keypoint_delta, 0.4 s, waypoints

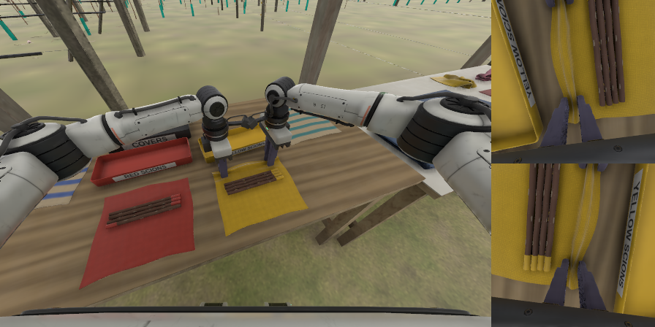R 88 452 413, 0 100 1, -33 -1 94, 18. L -79 452 359, 0 100 0, 33 0 -94, 17. Base. Head 0 49. Camera 465, 0 75 66, 100 0 0

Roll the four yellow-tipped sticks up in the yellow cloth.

R502502497498500504502500493 L501502496497500506502500493 B500500500 E500500
